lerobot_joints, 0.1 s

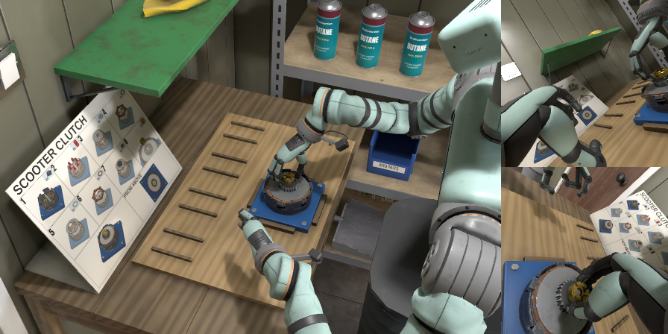R joints 21 36 -21 125 71 -100 38, 411 -152 102, -1 -1 -100, 77 63 -2, 31, tips 13 17 104, 20 61 105, 5 62 105. L joints 14 37 -36 122 25 -33 43, 430 51 116, 36 -54 -76, -72 36 -60, 33, tips 13 -8 92, 13 -70 92, 6 -37 62. Torso joints 276. Base. Camera 155 795 1043, 26 -69 -68, -94 -35 0
{"right_j1.pos": 21.5, "right_j2.pos": 35.9, "right_j3.pos": -21.2, "right_j4.pos": 125.4, "right_j5.pos": 71.3, "right_j6.pos": -100.0, "right_j7.pos": 38.3, "right_grip.pos": 39, "right_thumb_x.pos": 12.8, "right_thumb_y.pos": 17.4, "right_thumb_z.pos": 104.4, "right_index_x.pos": 20.3, "right_index_y.pos": 61.2, "right_index_z.pos": 105.3, "right_middle_x.pos": 5.1, "right_middle_y.pos": 61.5, "right_middle_z.pos": 105.3, "left_j1.pos": 13.9, "left_j2.pos": 36.7, "left_j3.pos": -35.7, "left_j4.pos": 122.2, "left_j5.pos": 25.0, "left_j6.pos": -33.4, "left_j7.pos": 42.9, "left_grip.pos": 41, "left_thumb_x.pos": 13.1, "left_thumb_y.pos": -7.9, "left_thumb_z.pos": 91.8, "left_index_x.pos": 13.1, "left_index_y.pos": -70.3, "left_index_z.pos": 92.3, "left_middle_x.pos": 5.5, "left_middle_y.pos": -36.5, "left_middle_z.pos": 62.0, "t1.pos": 276.0, "forward.pos": 0.0, "left.pos": 0.0, "turn_left.pos": 0.0}

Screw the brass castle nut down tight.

{"right_j1.pos": 25.9, "right_j2.pos": 39.8, "right_j3.pos": -20.5, "right_j4.pos": 116.9, "right_j5.pos": 92.4, "right_j6.pos": -96.2, "right_j7.pos": 8.3, "right_grip.pos": 39, "right_thumb_x.pos": 12.3, "right_thumb_y.pos": 17.3, "right_thumb_z.pos": 104.4, "right_index_x.pos": 20.2, "right_index_y.pos": 61.3, "right_index_z.pos": 105.3, "right_middle_x.pos": 5.0, "right_middle_y.pos": 61.1, "right_middle_z.pos": 105.3, "left_j1.pos": 13.9, "left_j2.pos": 36.7, "left_j3.pos": -35.7, "left_j4.pos": 122.2, "left_j5.pos": 25.0, "left_j6.pos": -33.4, "left_j7.pos": 42.9, "left_grip.pos": 41, "left_thumb_x.pos": 13.1, "left_thumb_y.pos": -7.1, "left_thumb_z.pos": 91.8, "left_index_x.pos": 13.0, "left_index_y.pos": -69.8, "left_index_z.pos": 92.4, "left_middle_x.pos": 5.5, "left_middle_y.pos": -36.5, "left_middle_z.pos": 62.1, "t1.pos": 276.2, "forward.pos": 0.0, "left.pos": -0.1, "turn_left.pos": 0.0}
